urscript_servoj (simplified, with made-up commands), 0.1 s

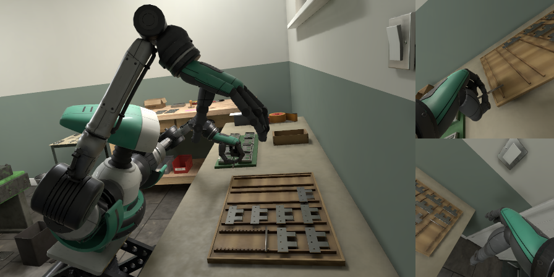R joints 160 49 -80 65 -91 109 -164, 554 -350 1174, -1 0 -100, 100 0 -1, 96, tips 15 -12 123, 21 106 124, 4 106 125, -13 107 122, -28 104 102. L joints 130 87 -76 139 80 -75 56, 494 226 908, 17 -13 -98, -98 3 -17, 0, tips 18 -38 106, 19 -53 108, 7 -44 64, -10 -43 58, -21 -41 52. Torso joints 61. Base. Camera 621 -866 1304, -19 95 -25, 98 17 -13
right: servoj([2.7990, 0.8575, -1.3989, 1.1301, -1.5930, 1.8963, -2.8609])
right: rq_move(0)
right: set_thumb([0.015, -0.012, 0.123])
right: set_index([0.021, 0.106, 0.124])
right: set_middle([0.004, 0.106, 0.125])
right: set_ring([-0.013, 0.107, 0.122])
right: set_little([-0.028, 0.104, 0.102])
left: servoj([2.2612, 1.5110, -1.3259, 2.4238, 1.3986, -1.3008, 0.9688])
left: rq_move(255)
left: set_thumb([0.018, -0.038, 0.106])
left: set_index([0.019, -0.053, 0.108])
left: set_middle([0.007, -0.044, 0.064])
left: set_ring([-0.010, -0.043, 0.058])
left: set_little([-0.021, -0.041, 0.052])
set_torso([0.061])
set_base([0.000, 0.000, 0.0000])

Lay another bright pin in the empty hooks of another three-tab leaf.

left: servoj([2.2421, 1.6924, -1.3014, 2.3957, 1.5046, -1.2438, 0.7674])
left: set_thumb([0.018, -0.041, 0.104])
left: set_index([0.020, -0.049, 0.106])
left: set_middle([0.007, -0.044, 0.065])
set_base([0.000, 0.000, -0.0003])
